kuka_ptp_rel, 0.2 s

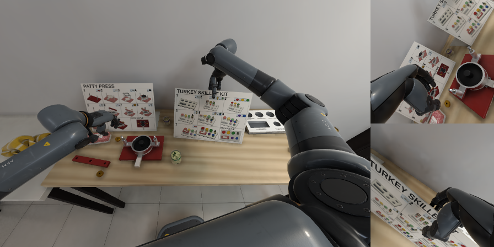R joints 58 58 -42 80 70 -97 47, 637 -318 246, -45 16 -88, 83 -29 -48, 50, tips 17 14 124, 27 80 124, 6 81 124, -13 41 65. L joints 28 72 -36 126 47 -58 18, 569 218 201, 20 18 -96, -79 61 -5, 32, tips 16 -23 123, 26 -71 124, 6 -71 124, -13 -40 67. Torso joints 790. Base. Camera 126 -21 644, 65 -18 -74, -27 -96 0

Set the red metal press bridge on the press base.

R: PTP_REL {A1 -0.02, A2 0.03, A3 0.02, A4 0.09, A5 0.01, A6 -0.02, A7 0.04}
R: GRIP(50.4)
